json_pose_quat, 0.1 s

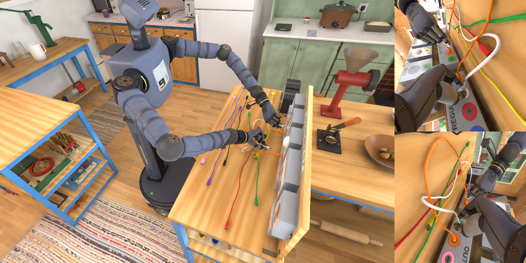R 663 -101 919, 82 -8 -57, 10 100 0, 2, tips 14 35 124, 16 58 126, 7 45 63, -10 43 56, -22 42 51. L 733 72 919, 84 -6 -54, 7 100 0, 0, tips 16 -36 124, 17 -58 125, 7 -45 63, -10 -43 56, -22 -42 51. Base. Camera 585 -811 1691, -25 67 -70, 96 29 -7
{"right": {"position": [0.663, -0.101, 0.919], "rotation": [0.463, 0.043, 0.885, -0.023], "gripper": 0.002, "thumb": [0.014, 0.035, 0.124], "index": [0.016, 0.058, 0.126], "middle": [0.007, 0.045, 0.063], "ring": [-0.010, 0.043, 0.056], "little": [-0.022, 0.042, 0.051]}, "left": {"position": [0.733, 0.072, 0.919], "rotation": [0.477, 0.029, 0.878, -0.018], "gripper": 0.000, "thumb": [0.016, -0.036, 0.124], "index": [0.017, -0.058, 0.125], "middle": [0.007, -0.045, 0.063], "ring": [-0.010, -0.043, 0.056], "little": [-0.022, -0.042, 0.051]}, "base": [0.000, 0.000, 0.000]}

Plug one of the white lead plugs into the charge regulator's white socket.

{"right": {"position": [0.664, -0.101, 0.918], "gripper": 0.000, "thumb": [0.016, 0.044, 0.121], "index": [0.017, 0.050, 0.123], "middle": [0.007, 0.045, 0.064], "little": [-0.021, 0.041, 0.052]}, "left": {"position": [0.741, 0.074, 0.919], "rotation": [0.478, 0.028, 0.878, -0.017], "thumb": [0.016, -0.055, 0.117], "index": [0.019, -0.041, 0.118], "middle": [0.007, -0.045, 0.064], "little": [-0.021, -0.041, 0.052]}}
